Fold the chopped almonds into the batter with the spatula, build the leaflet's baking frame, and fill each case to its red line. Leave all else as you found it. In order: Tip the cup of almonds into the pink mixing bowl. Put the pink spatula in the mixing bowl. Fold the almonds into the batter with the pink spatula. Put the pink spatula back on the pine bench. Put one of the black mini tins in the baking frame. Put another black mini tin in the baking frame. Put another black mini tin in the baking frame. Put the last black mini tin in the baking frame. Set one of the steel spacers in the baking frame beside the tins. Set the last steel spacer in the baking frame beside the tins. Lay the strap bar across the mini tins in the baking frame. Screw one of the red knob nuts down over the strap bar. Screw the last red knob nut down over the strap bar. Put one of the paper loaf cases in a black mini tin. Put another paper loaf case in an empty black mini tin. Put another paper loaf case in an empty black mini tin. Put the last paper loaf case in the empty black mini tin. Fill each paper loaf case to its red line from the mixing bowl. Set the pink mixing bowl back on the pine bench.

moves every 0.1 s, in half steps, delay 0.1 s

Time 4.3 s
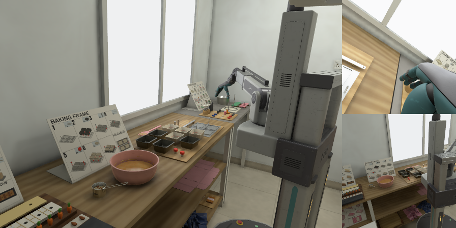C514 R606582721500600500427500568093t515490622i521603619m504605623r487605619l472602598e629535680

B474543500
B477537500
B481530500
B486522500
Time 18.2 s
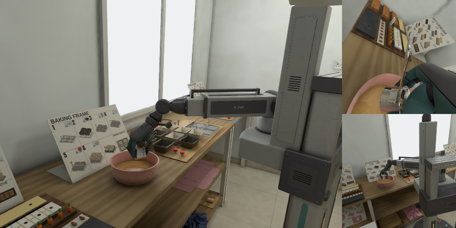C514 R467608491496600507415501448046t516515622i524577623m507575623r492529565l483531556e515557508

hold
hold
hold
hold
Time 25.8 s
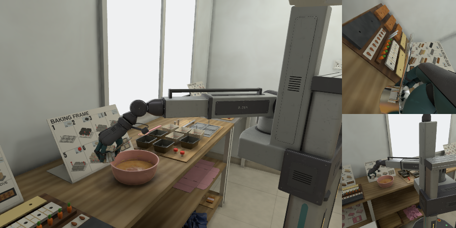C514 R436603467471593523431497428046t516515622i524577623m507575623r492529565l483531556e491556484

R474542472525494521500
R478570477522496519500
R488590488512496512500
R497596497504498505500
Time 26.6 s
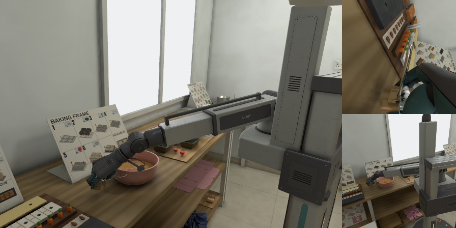C514 R430631462456581538435500424046t516515622i524577623m507575623r492529565l483531556e491583475

R500514504
hold
R501498502
hold
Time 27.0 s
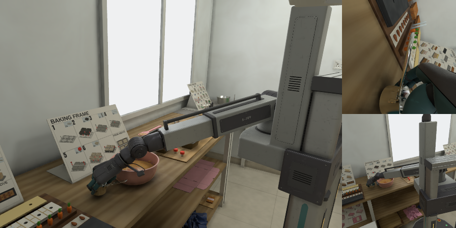C514 R430634462456582538435500424046t516515622i524577623m507575623r492529565l483531556e491585475

hold
R499504503501496502500
R499508503503494501500
R501508502503492501500
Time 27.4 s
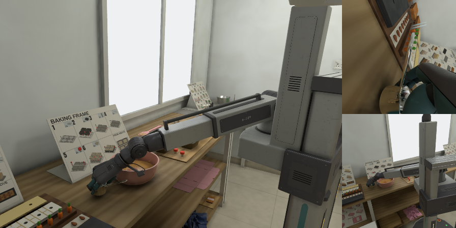C514 R430634462455581537435500424046t516515622i524577623m507575623r492529565l483531556e491585475

R501508502503492501500
R501506502
R501504502501496502500
hold
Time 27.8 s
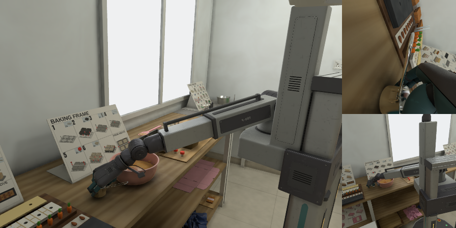C514 R430636462453580537439501421046t516515622i524577623m507575623r492529565l483531556e491587476

R499500503
hold
hold
Rt500515497i500493499m499490497
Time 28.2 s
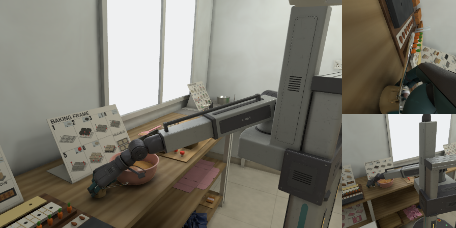C514 R430636462452580536440501420046t516515622i524577623m507575623r492529565l483531556e491588476

Rt500505499i500498500m500496499r500500499l501500500
Rt500499500i500501500m500501500r500500501l500500501
Rr499500500l500500501
Rt500499500i500501500m500501500r500500499l500500501
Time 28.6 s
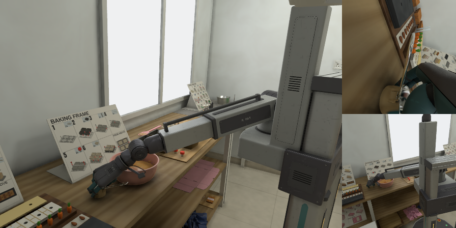C514 R430636462452580536440501420048t516514622i524578623m507576624r492528565l483531556e491588476

Rt500499500r500500499l500500499
Rt500497500i500503500m500503500l501500500
Rt500493499i500506500m500508499r500500503l500500504
Rt499491500i500509500m500512499r500501506l500500505
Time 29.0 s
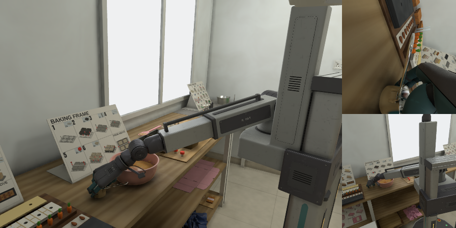C514 R430636462452580536440501420053t516512622i524580623m507578624r492528565l483531556e491588476

Rt499492500i500510500m500512500l500500509
Rt499496500m500507500l500500505
Rt500499500r500501503l500501508
Rt500501500r500501503
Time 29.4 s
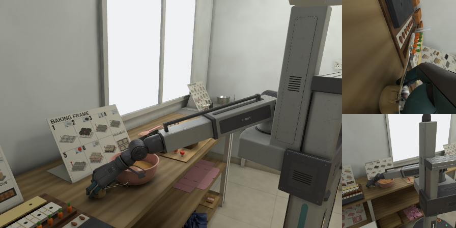C514 R430636462452580536440501420073t515503622i524591623m507591623r492529572l483531564e491588476

R501498502r500501503l500501506
R503494501r499501503l500501502
R509484496r499501503l500501502
R517470490l500501502
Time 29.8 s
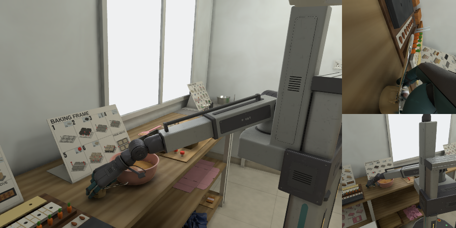C514 R431635461452580536440501420072t515504622i524591622m507591623r491531577l482532569e492586475

R525458482
R528452480
R524460485
R514474492
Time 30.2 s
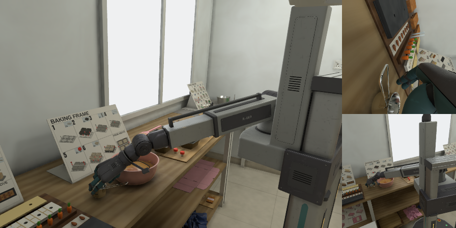C514 R436627457452580536440500420072t515504622i524591622m507591623r491532579l482532570e497579472

R504488498
hold
hold
Rt500499500m499499500
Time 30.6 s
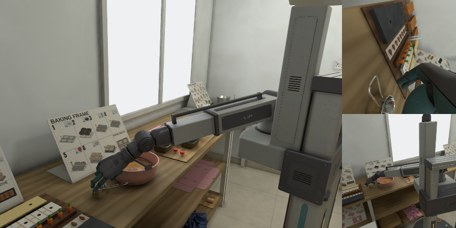C514 R437625456452580536440501420072t515504622i524591622m507591623r491532579l482532570e498577472

Rt500496500i498504499m499488498
Rt500492501i495508498m498466489
Rt500488500i494511497m499454475
Rt500490500i494509497m501460469
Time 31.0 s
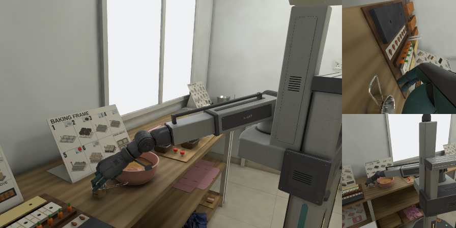C514 R437625456452580536440501420069t515499623i521597621m505569618r491532579l482532570e498578472

Ri496505498m501478476
Rm501491487
Rm500497494
Rt500499500
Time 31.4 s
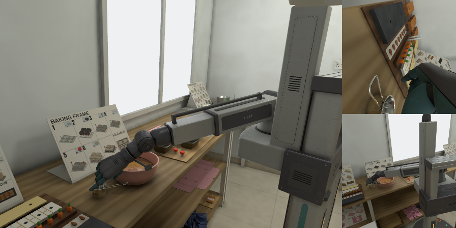C514 R437625456452580536440501420065t515491622i516603619m506538590r491532579l482532570e498578472

R502486504t500503500i500497501
R501460506t500507500i500494502
R504444527497506499500t500510500i499491503
R508440560495512498500t500510499i499490502
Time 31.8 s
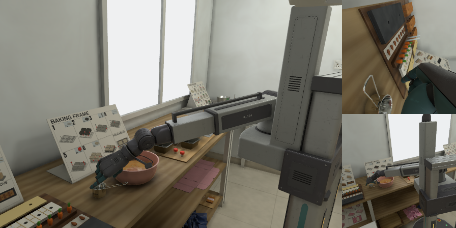C514 R437621457452580536440501420060t515493622i516601620m506537587r491532579l482532570e498575472

R512454589492516497500t500509497i499490497
R513476602490518498500t500511490i500490492
R515494610490520498500t500510487i501490486
R514500612490522498500t501509488i502490487
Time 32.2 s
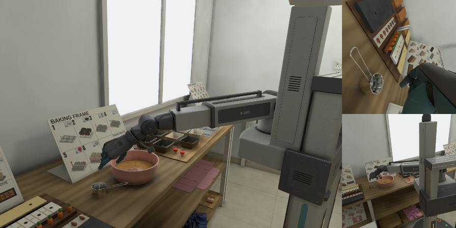C514 R440612476458583537431497428038t515509616i515586616m506537587r491532579l482532570e502566489

R514500612490522498500t501509492i502490491
R515498610490522498500t501509494i501490496
R516498612490520498500t501510496i501491499
R516498612490520498500t501504498i501495500
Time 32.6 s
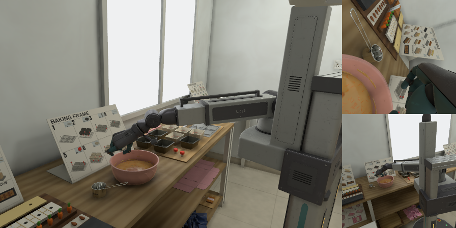C514 R443612499465587536420493440020t517520605i517573605m506536587r491532579l482532570e506566507

R516500612492522497500t501505499i501497500
R516500612492522497500t500502500i500497499m500500499r500499499
R514498612490522498500t500508498i501491496m501499496r501499496l501499498
R514498612490520498500t500501500i499500500m501500500r500500499l501500500
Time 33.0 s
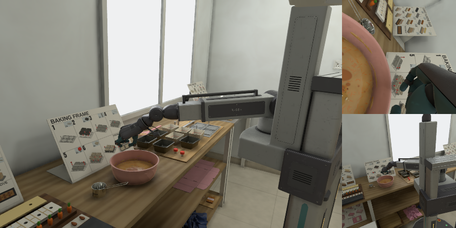C514 R447612523472590534412490454012t517526604i518568605m506536586r491531578l482532570e509565524

R514498612490520498500m500500501
R516498612492522497500i499504502l500501502
R516498612492522497500
R516500612490522498500
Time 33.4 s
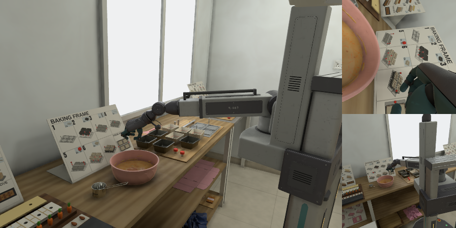C514 R451612546479593531406489469011t517527604i517568605m506536587r491532578l482532570e511565541

R514500612490520498500
R516498612492520497500
R516498612492522497500
R516500612490522498500
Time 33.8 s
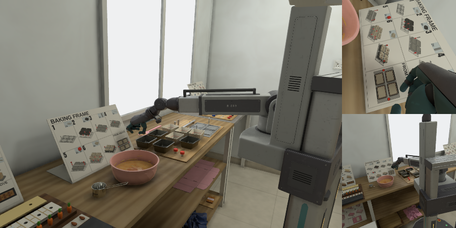C514 R454612567484595527402489482011t517526604i517569605m506536587r491532578l482532570e512564555

R516500612490522498500
R516500612490520498500
R516500612492520497500
R516500612492522497500
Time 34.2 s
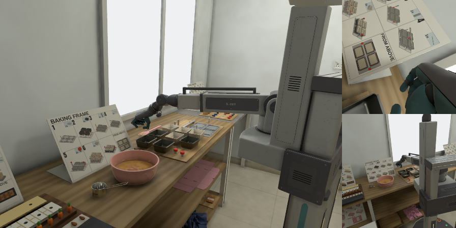C514 R457612593490597521401490500011t517526604i517569605m506536587r491532578l482532570e513563578

R516498612490522498500
R516498612490520498500
R516498612492520497500
R516500612492522497500
